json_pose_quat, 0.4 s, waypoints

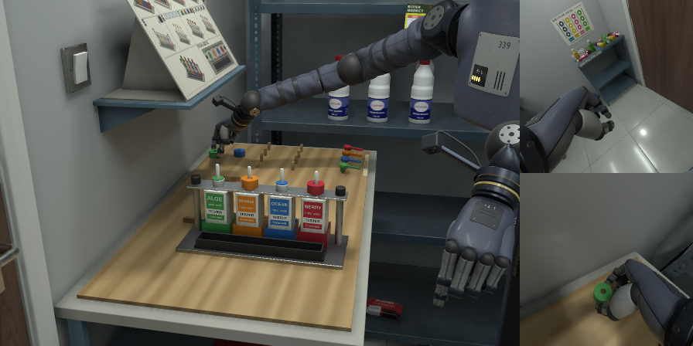R 532 -724 46, 38 1 -93, 7 -100 1, 20, tips 15 21 124, 15 68 125, 7 44 68, -10 40 61, -21 40 54. L 499 409 202, 24 -5 -97, -69 -71 -14, 0, tips 15 -37 124, 17 -57 126, 6 -44 74, -10 -40 66, -21 -39 60. Base. Camera 914 931 610, -28 -89 -35, -95 31 -1
{"right": {"position": [0.532, -0.724, 0.046], "rotation": [0.001, -0.981, -0.034, -0.192], "gripper": 0.020, "thumb": [0.015, 0.021, 0.124], "index": [0.015, 0.068, 0.125], "middle": [0.007, 0.044, 0.068], "ring": [-0.010, 0.040, 0.061], "little": [-0.021, 0.040, 0.054]}, "left": {"position": [0.499, 0.409, 0.202], "rotation": [0.025, -0.917, 0.378, -0.123], "gripper": 0.000, "thumb": [0.015, -0.037, 0.124], "index": [0.017, -0.057, 0.126], "middle": [0.006, -0.044, 0.074], "ring": [-0.010, -0.040, 0.066], "little": [-0.021, -0.039, 0.060]}, "base": [0.000, 0.000, 0.000]}

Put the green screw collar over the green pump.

{"right": {"position": [0.525, -0.623, 0.059], "rotation": [0.025, -0.973, -0.132, -0.189], "gripper": 0.005, "thumb": [0.016, 0.036, 0.121], "index": [0.017, 0.055, 0.122], "middle": [0.007, 0.044, 0.063], "ring": [-0.010, 0.041, 0.058], "little": [-0.021, 0.041, 0.051]}, "left": {"position": [0.499, 0.410, 0.202], "little": [-0.021, -0.039, 0.059]}}
